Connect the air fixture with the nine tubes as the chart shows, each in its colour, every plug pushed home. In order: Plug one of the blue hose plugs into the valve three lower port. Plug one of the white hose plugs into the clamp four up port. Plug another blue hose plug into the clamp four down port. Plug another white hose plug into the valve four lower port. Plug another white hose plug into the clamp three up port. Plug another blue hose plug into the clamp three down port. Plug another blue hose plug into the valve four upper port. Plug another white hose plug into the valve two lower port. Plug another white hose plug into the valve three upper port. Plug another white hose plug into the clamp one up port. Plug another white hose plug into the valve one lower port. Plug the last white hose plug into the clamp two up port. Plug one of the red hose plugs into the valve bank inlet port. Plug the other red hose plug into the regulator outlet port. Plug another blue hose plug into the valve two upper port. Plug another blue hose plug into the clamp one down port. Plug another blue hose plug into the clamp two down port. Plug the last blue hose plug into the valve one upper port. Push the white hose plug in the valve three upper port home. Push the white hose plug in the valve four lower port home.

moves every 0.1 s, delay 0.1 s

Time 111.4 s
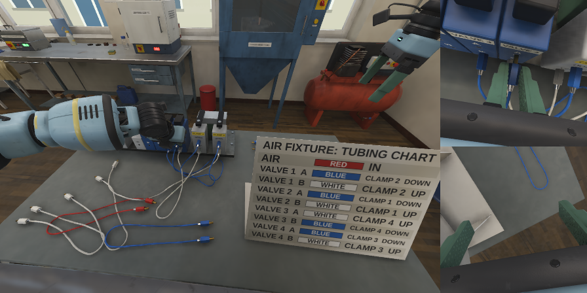C544 R602547354484598506538500592110e610519278 L459606363505586551600501490015e392544295 E505544

L501499507
L501499508
L501500508
L501500509
L501500511
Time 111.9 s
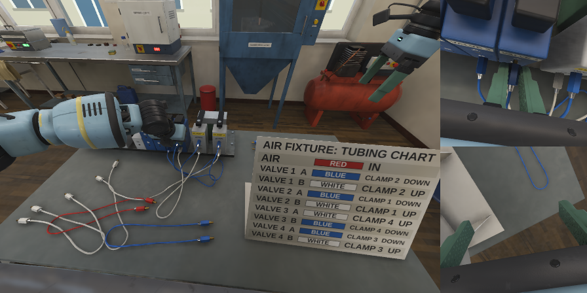C544 R602547354484598506538500592110e610519278 L459606365504587550600501490015e393544297 E505544

L501500513
L501500514
L501500513
L502500516
L500502503500500500500
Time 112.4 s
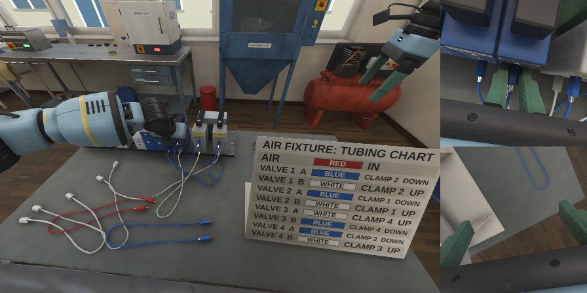C544 R602547354484598507538500592110e610519279 L459606367504587549599501490015e395545298 E505544

L500501503502500499500
L501501503
hold
hold
hold
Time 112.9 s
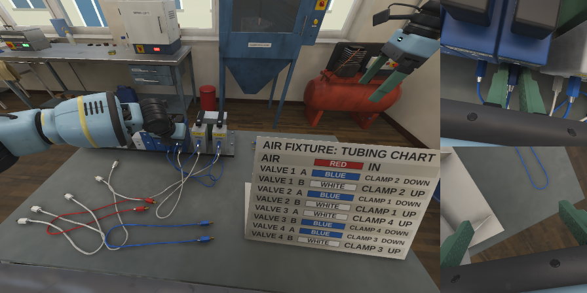C544 R602547354484598506538500592110e610519278 L459606366504587549600500490015e394545297 E505544

L501500501502500500500
L501500499
hold
hold
hold
L501499499500501499512
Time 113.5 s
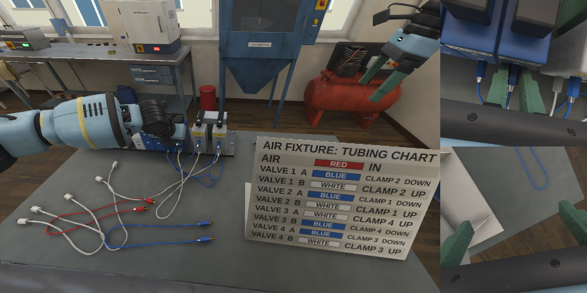C544 R602547354484598506538500592110e610519278 L459606366504586551600501491015e393545296 E505544

hold
hold
hold
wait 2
L499497498
L499491494
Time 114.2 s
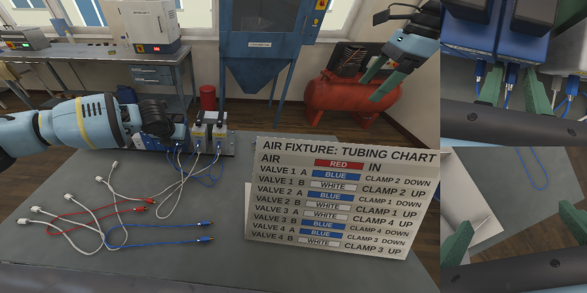C544 R602547354484598506538500592110e610519278 L459606366505586551599500490027e393545296 E505544

L495484489500498500504
L486480484500494500500
L472484481500488500500
L455496481500480500500e476495481
L444504482500475500500e474498478
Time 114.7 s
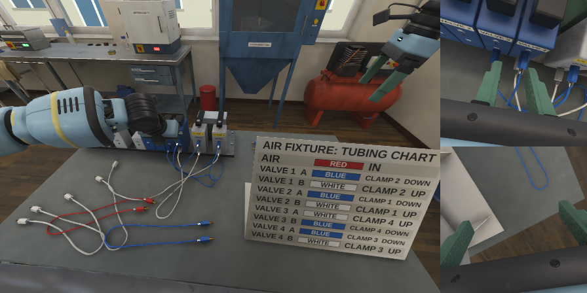C544 R602547354484598506538500592110e610519278 L452598359500586551600500499031e386542292 E505544

L440506482499474500500e474502476
L440507481499473500500e475504475
L440507481499473500500e477503474
L441508480499473500500e479503474
L442508480500473500500e481504474
